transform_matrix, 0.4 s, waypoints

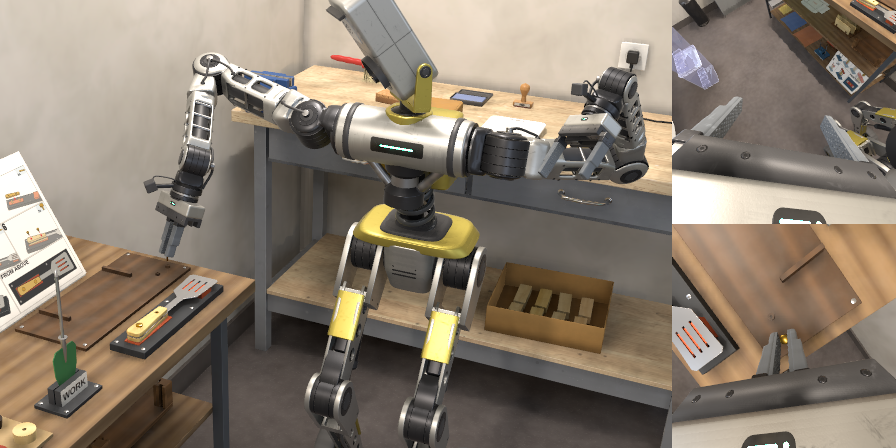R 320 -450 51, 36 -16 -92, -41 -91 0, 12. L 193 366 339, 68 -29 -68, -62 -71 -32, 110. Base. Camera 1888 572 960, -85 -34 -41, -38 92 3
right matrix: 0.839 -0.412 0.356 0.320 -0.378 -0.911 -0.163 -0.450 0.391 0.002 -0.920 0.051; gripper: 0.012
left matrix: 0.394 -0.622 0.677 0.193 -0.638 -0.715 -0.285 0.366 0.661 -0.319 -0.679 0.339; gripper: 0.110
base: 0.000 0.000 0.000

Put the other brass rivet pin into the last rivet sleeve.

right matrix: 0.843 -0.406 0.353 0.374 -0.376 -0.914 -0.154 -0.421 0.385 -0.003 -0.923 0.089; gripper: 0.000
left matrix: 0.394 -0.622 0.676 0.192 -0.638 -0.715 -0.285 0.366 0.661 -0.319 -0.679 0.339
base: 0.000 0.000 0.001
